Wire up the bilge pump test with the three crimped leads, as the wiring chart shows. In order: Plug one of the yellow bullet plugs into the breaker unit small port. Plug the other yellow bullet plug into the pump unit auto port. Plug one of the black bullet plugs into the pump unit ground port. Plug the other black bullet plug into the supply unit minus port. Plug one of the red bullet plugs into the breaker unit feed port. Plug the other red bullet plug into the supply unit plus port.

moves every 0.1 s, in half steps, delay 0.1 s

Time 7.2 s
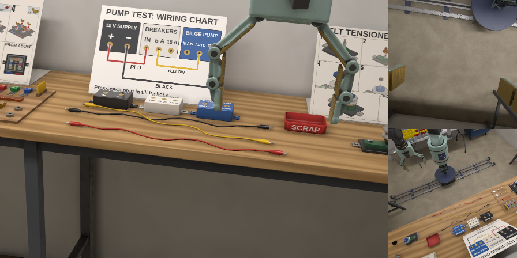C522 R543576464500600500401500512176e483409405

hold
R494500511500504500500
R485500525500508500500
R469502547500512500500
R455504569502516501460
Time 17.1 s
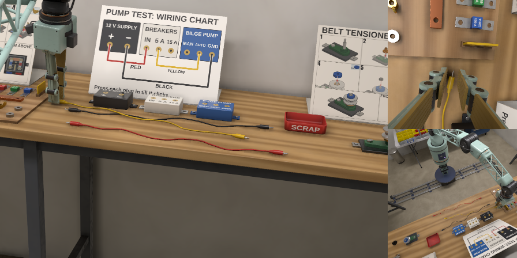C522 R406637650488598518522485596023e427525520

R527478494503498546500
R532482494503498546500
R532490494503500546500
R532494494503500546500
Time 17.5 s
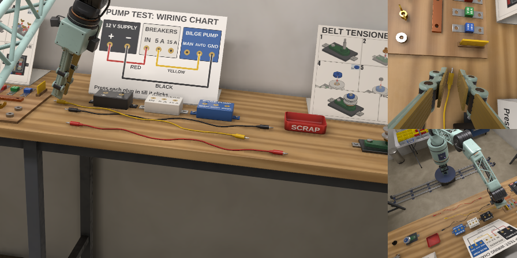C522 R411633648461590521525489596023e444520519

R531498496503500546500
R528504497503498546500
R522506497503498546500
R516508497503500546500
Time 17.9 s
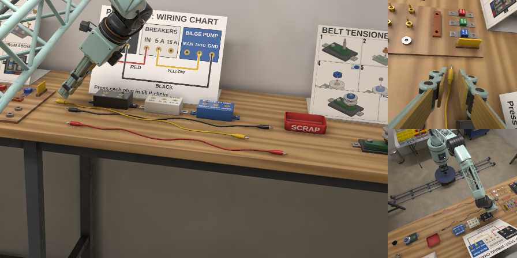C522 R417633648437574523528494596023e459527520

R509508499503500546500
R504506499504500539500
R503506499504500531500
hold
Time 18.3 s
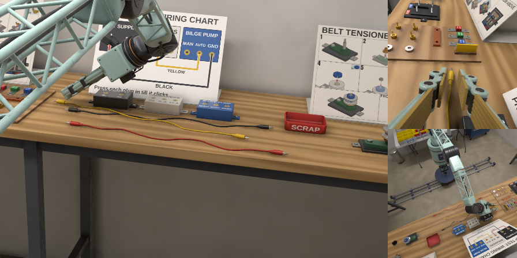C522 R418634647420555524529500596023e468541520

hold
hold
hold
hold
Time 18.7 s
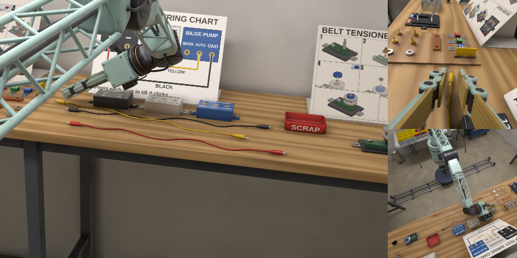C522 R419634647417550525529500596023e469542520

hold
R486512504
R475524506
R472530507
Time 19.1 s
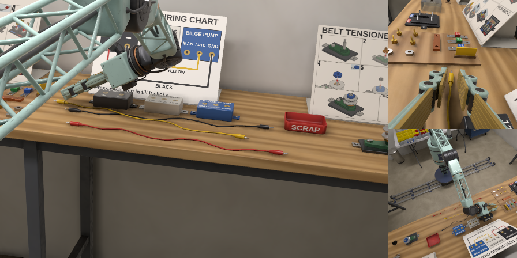C522 R416637648417551525529500596023e467545521

R481520506
R488512504
R493510502
R497504501
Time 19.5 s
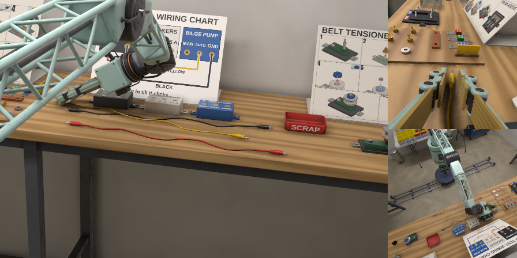C522 R413640649417550525529500596023e466549521

hold
hold
R497504501500500500490
R497504501500500500490
R498504499500500500490
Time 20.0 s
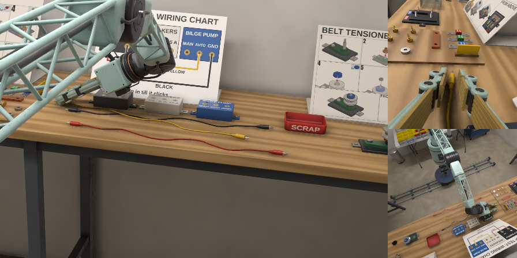C522 R413640649417550525529500596017e466549521

R498502499500500500483
hold
hold
hold
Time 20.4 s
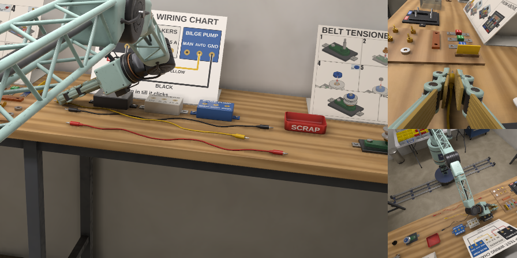C522 R413640649417550525529500596010e466549521

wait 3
R500492500
R502478501501498496500
R506456500508490490500
R513444500511482480500
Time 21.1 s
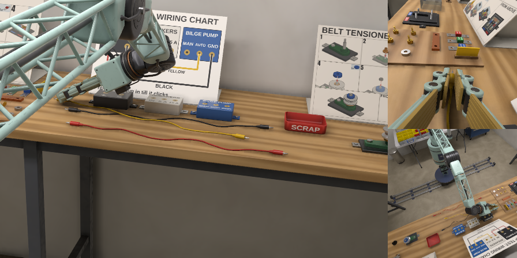C522 R414636649418551524527497596010e465545521

R520440498515478475500
R526440498516476472500
R534446495518476472500
R540450495515476474500
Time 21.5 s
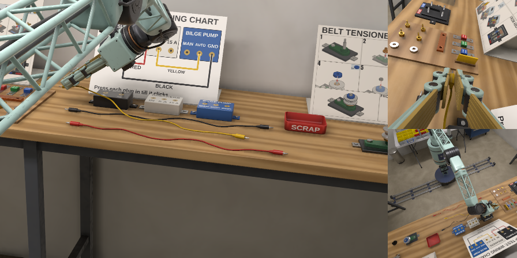C522 R419624648425564518509482598010e464538520

R547454493515476474500
R553460495515474474500
R556462492517474474500
R560466491516476472500
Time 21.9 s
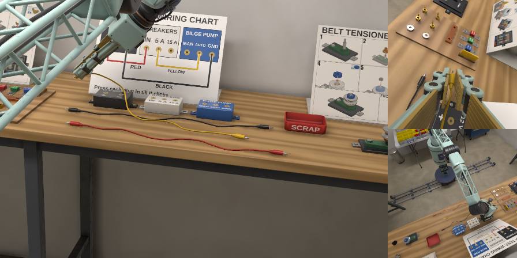C522 R429615647435575514487471595010e465533520

R563470490516476472500
R568474492516476472500
R571478490516476472500
R571482490516476472500
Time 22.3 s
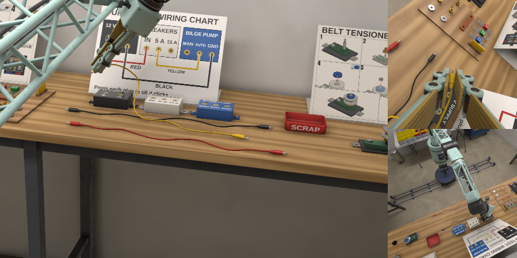C522 R443610645447584514465464587010e467524518

R571486490516476472500
R572490493517478470500
R572494493517478470500
R570496494517476470500
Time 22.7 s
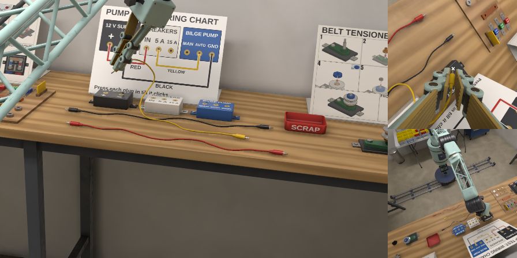C522 R458607643461590517445462574010e469512514

R567504495517476470500
R565506495519478470500
R563508496519478470500
R559512499519478470500
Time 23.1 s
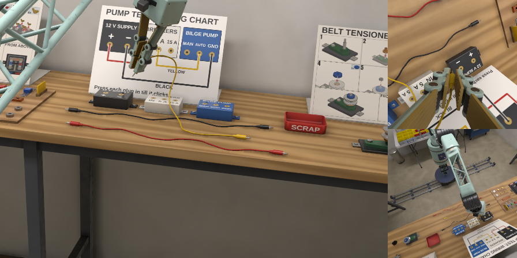C522 R471608642475594523426466558010e470501510

R554518502517478470500
R549522504517478470500
R544526507519478470500
R539530509519478470500
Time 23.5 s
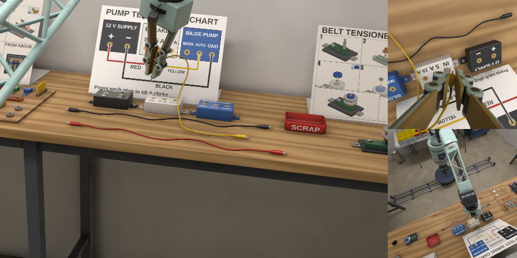C522 R482613643488594531412475541010e469494507

R531532508519478470500
R521538512518478472500
R513536511518478472500
R507528511518478472500
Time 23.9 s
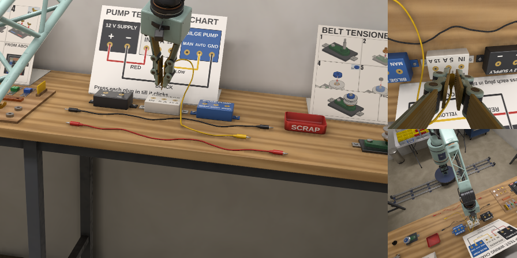C522 R487620645500591542403489523010e467490506

R500520506515482475500
R499514504510486482500
R497508501
R500502500503498499500
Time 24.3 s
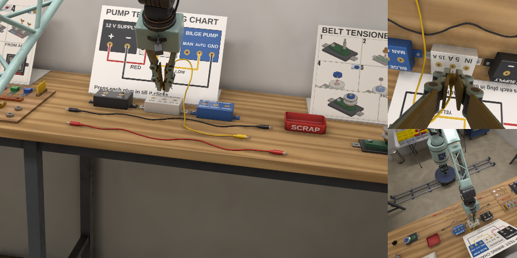C522 R487623646506587549401500512010e464488505

R500502500500500500500
hold
hold
hold
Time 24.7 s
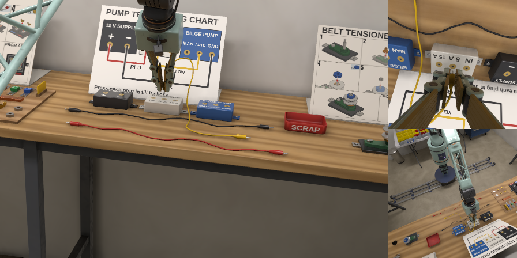C522 R487623646506587549401500512010e464488505

hold
hold
R501508498
R501514498
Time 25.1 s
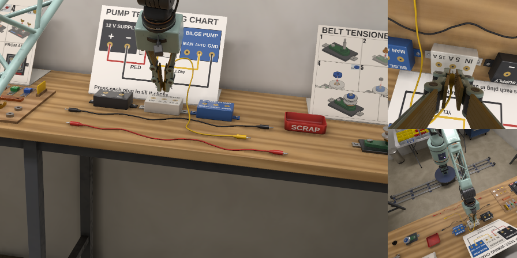C522 R487623646506587549401500512010e464488505

R503516499
R501512498
R500510500
R500512500
